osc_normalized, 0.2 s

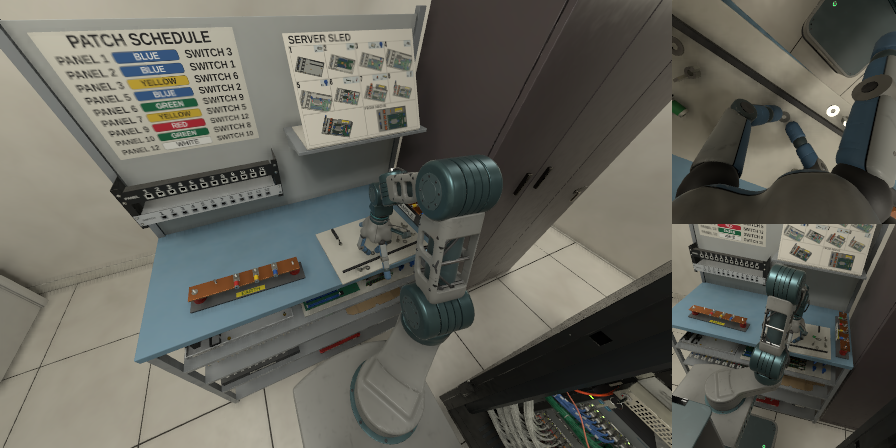R 455 -178 25, 0 0 -100, 9 100 0, 14, tips 0 -16 157, 124 0 138, 0 16 157, -124 0 138. Base. Camera 16 134 675, 67 -25 -70, -35 -94 0

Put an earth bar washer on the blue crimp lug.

[0.000, 0.000, 0.000, 0.000, 0.000, 0.000, 0.93, 0.000, 0.012, 0.000, 0.000, 0.000, 0.000, 0.000, -0.014, -0.001, 0.000, 0.000, 0.000, 0.000, 0.000, 0.000]
